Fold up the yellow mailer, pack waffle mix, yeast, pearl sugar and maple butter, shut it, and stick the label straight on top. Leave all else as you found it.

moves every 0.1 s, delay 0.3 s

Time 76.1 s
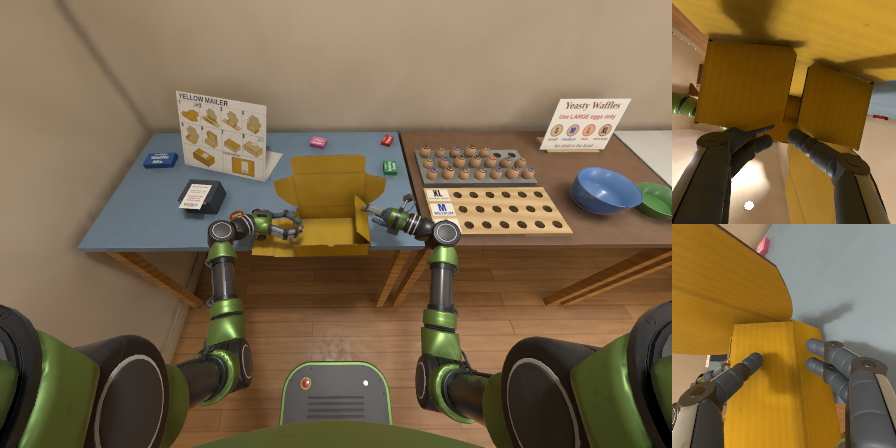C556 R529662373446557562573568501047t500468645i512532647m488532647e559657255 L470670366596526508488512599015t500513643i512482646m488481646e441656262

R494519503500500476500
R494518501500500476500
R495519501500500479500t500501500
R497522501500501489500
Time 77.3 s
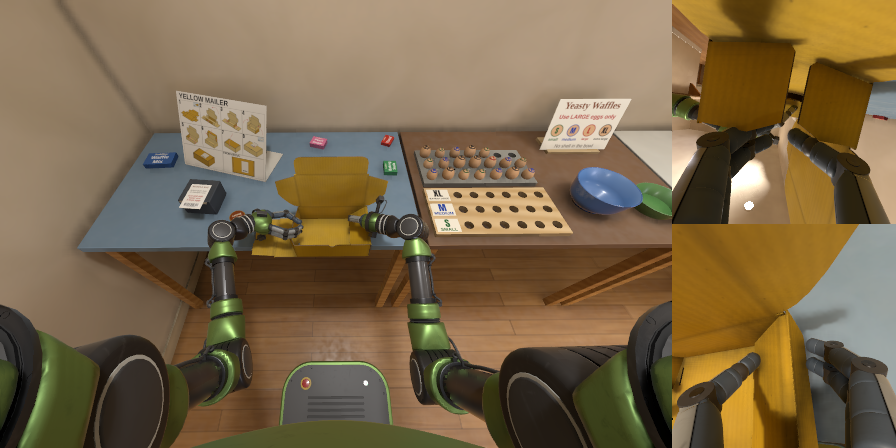C556 R525679378477574563596528502049t500466646i512532647m488532647e557656258 L470670366596527508488512599015t500513643i512482646m488481646e441656262

R501503502500501494500i500494500
R500504502501501488500i500494500m500494500
R500506503501501483500i500494500m500500499 L502504500
R500506504501500481500i500494500 L502501500
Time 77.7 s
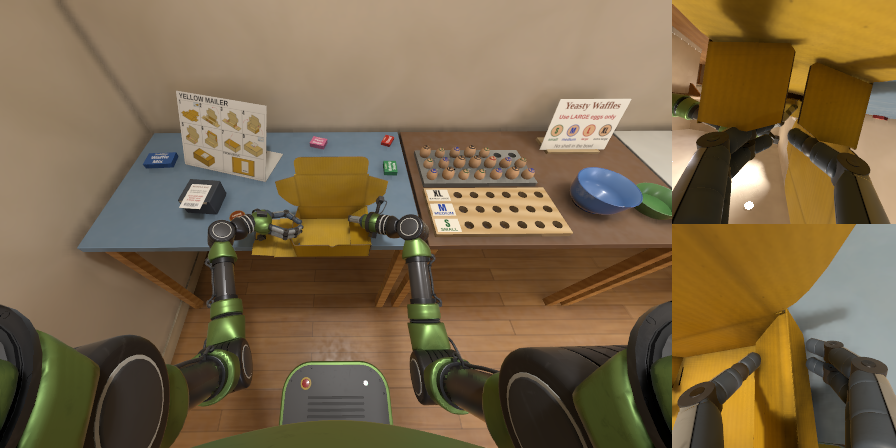C556 R525679378478574563596527502047t500466646i512530647m488530647e557656258 L470670366596526508488512599015t500513643i512482646m488480646e441656262

R501506504501500481500i500494500m500502500 L502497500
R502505504501500483500i500499499m500499500 L502494500
R502505503501500484500t500513497i500491497m500490498
R503504501501500485500t500525492i500483494m500481495
